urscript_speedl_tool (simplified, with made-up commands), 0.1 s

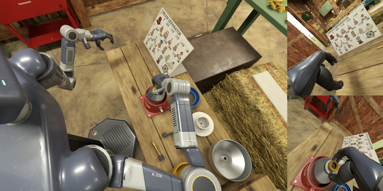R 71 634 314, 0 100 -1, -34 1 94, 39, tips 15 20 124, 24 73 125, 6 74 125, -10 39 65, -22 39 58. L -245 646 643, 21 96 16, -77 26 -59, 60, tips 15 -9 124, 23 -84 126, 7 -84 125, -10 -40 66, -21 -39 59. Base. Camera 864, -1 92 40, 100 1 0

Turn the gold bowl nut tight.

right: speedl(in_tool([0.008, -0.004, -0.001, 0.01, -0.02, -1.82]), a=5)
right: rq_move(152)
right: set_thumb([0.000, 0.000, 0.000])
right: set_index([0.000, 0.000, 0.000])
right: set_middle([0.000, 0.000, 0.000])
right: set_ring([0.000, 0.000, 0.000])
right: set_little([0.000, 0.000, 0.000])
left: speedl(in_tool([0.000, 0.000, 0.000, 0.00, 0.00, 0.00]), a=5)
left: rq_move(94)
left: set_thumb([0.000, 0.000, 0.000])
left: set_index([0.000, 0.000, 0.000])
left: set_middle([0.000, 0.000, 0.000])
left: set_ring([0.000, 0.000, 0.000])
left: set_little([0.000, 0.000, 0.000])
set_base([0.000, 0.000, 0.00])
